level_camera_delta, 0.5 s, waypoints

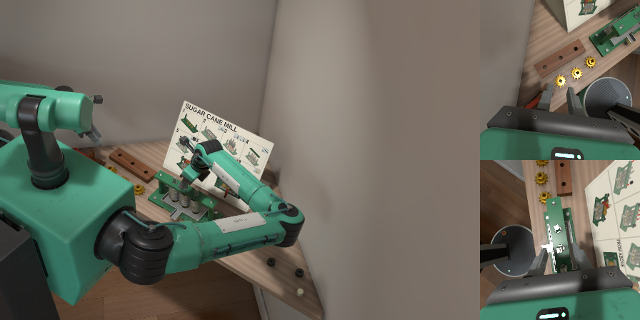R -76 1291 1176, -34 91 21, 53 0 85, 51. L -410 1272 1340, 41 91 9, 21 0 -98, 29. Base. Camera 1443, 6 71 71, 100 -8 0

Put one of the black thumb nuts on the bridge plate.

R546466465501523500500 L500500500 B500500500
